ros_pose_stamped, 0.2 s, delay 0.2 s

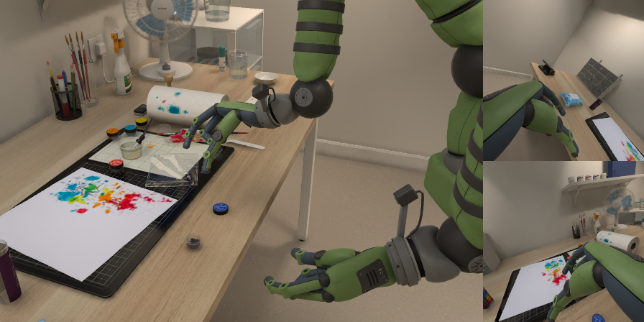R 542 -457 183, 70 -4 -71, 10 -98 15, 46, tips 15 -2 145, 15 83 144, 7 33 80. L 527 -129 154, 38 -82 -44, -90 -44 4, 36, tips 16 -5 146, 15 -77 144, 6 -34 79. Camera 821 330 646, -37 -78 -50, -90 43 1
right_pose: {position: {x: 0.5417, y: -0.4572, z: 0.1834}, orientation: {x: 0.922, y: 0.075, z: 0.377, w: 0.052}}
right_gripper: {position: 0.0457}
right_thumb: {thumb_x: 0.0150, thumb_y: -0.0024, thumb_z: 0.1449}
right_index: {index_x: 0.0149, index_y: 0.0832, index_z: 0.1441}
right_middle: {middle_x: 0.0067, middle_y: 0.0335, middle_z: 0.0804}
left_pose: {position: {x: 0.5273, y: -0.1289, z: 0.1542}, orientation: {x: 0.725, y: -0.441, z: 0.440, w: 0.296}}
left_gripper: {position: 0.0359}
left_thumb: {thumb_x: 0.0159, thumb_y: -0.0045, thumb_z: 0.1457}
left_index: {index_x: 0.0152, index_y: -0.0768, index_z: 0.1440}
left_middle: {middle_x: 0.0064, middle_y: -0.0340, middle_z: 0.0794}

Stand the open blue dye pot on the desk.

right_pose: {position: {x: 0.5415, y: -0.4591, z: 0.1861}, orientation: {x: 0.919, y: 0.073, z: 0.383, w: 0.055}}
right_gripper: {position: 0.0455}
right_thumb: {thumb_x: 0.0149, thumb_y: -0.0022, thumb_z: 0.1450}
right_index: {index_x: 0.0157, index_y: 0.0827, index_z: 0.1438}
right_middle: {middle_x: 0.0067, middle_y: 0.0333, middle_z: 0.0809}
left_pose: {position: {x: 0.5275, y: -0.1289, z: 0.1542}, orientation: {x: 0.725, y: -0.441, z: 0.440, w: 0.295}}
left_gripper: {position: 0.0356}
left_thumb: {thumb_x: 0.0151, thumb_y: -0.0049, thumb_z: 0.1457}
left_index: {index_x: 0.0152, index_y: -0.0767, index_z: 0.1440}
left_middle: {middle_x: 0.0065, middle_y: -0.0339, middle_z: 0.0803}
